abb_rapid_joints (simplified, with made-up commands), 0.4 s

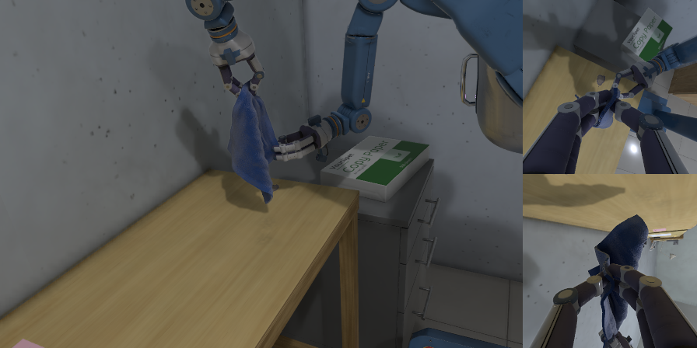R joints 113 -10 105 134 -80 96, 601 10 268, 58 80 -14, -81 58 -2, 0, tips 0 -8 146, 12 5 147, -12 3 147. L joints 138 -8 69 35 -69 13, 637 53 432, 0 -45 -89, -93 -32 17, 0, tips 0 5 146, 12 -6 147, -12 -5 147. Torso joints 700. Camera 156 868 664, 46 -78 -42, -88 -46 -11
T_ROB_R: MoveAbsJ [113.2,-10.3,105.5,134.5,-80.4,96.0], v10, fine, tool0;
T_ROB_R: g_MoveTo 0.0;
T_ROB_R: Set_thumb [0.0,-7.6,145.9];
T_ROB_R: Set_index [11.5,5.2,147.4];
T_ROB_R: Set_middle [-11.5,3.3,147.2];
T_ROB_L: MoveAbsJ [138.1,-8.2,69.1,35.3,-69.1,13.5], v10, fine, tool0;
T_ROB_L: g_MoveTo 0.0;
T_ROB_L: Set_thumb [0.0,5.4,146.4];
T_ROB_L: Set_index [11.5,-5.5,147.2];
T_ROB_L: Set_middle [-11.5,-5.2,146.9];
Set_torso [700.0];

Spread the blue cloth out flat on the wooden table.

T_ROB_R: MoveAbsJ [125.8,-7.8,117.6,123.0,-70.9,91.3], v150, fine, tool0;
T_ROB_R: Set_thumb [0.0,17.4,131.4];
T_ROB_R: Set_index [11.5,-15.3,136.6];
T_ROB_R: Set_middle [-11.5,-16.8,136.7];
T_ROB_L: MoveAbsJ [144.3,0.3,91.3,47.1,-62.2,-11.8], v300, fine, tool0;
T_ROB_L: Set_thumb [0.0,-20.8,130.5];
T_ROB_L: Set_index [11.5,14.4,137.2];
T_ROB_L: Set_middle [-11.5,14.6,137.2];
